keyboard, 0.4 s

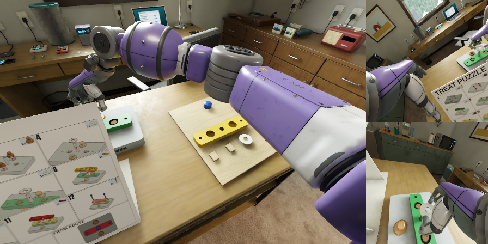R -286 312 355, -5 97 -25, -97 1 23, 24, tips 16 20 106, 16 73 108, 6 45 64, -10 42 57. L -512 92 44, 0 100 0, 46 0 -89, 96, tips 15 12 123, 21 -106 124, 4 -106 125, -13 -107 122. Base. Head -27 45. Camera 439, 0 71 70, 100 0 0

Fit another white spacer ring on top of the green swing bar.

R> a4 f11 s1 x15
